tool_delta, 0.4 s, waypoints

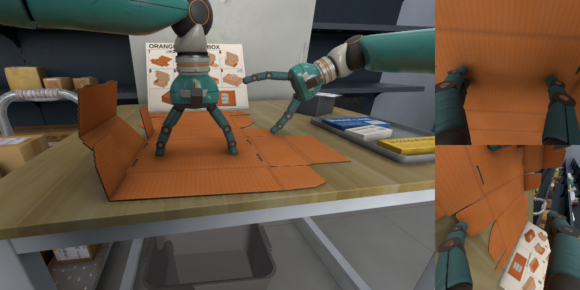R 117 95 526, -85 52 12, -51 -86 7, 126, tips 0 -79 144, 12 74 147, -12 74 147. L -42 160 382, 1 100 2, -99 1 -10, 126, tips 0 77 145, 12 -75 146, -12 -74 146. Base. Head -6 22. Camera 176, 0 37 93, 100 0 0

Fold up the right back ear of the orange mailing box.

R501502510500500500500t500502501i500500500m500500500 L499501514501501500493t500490504i500501500m500500500
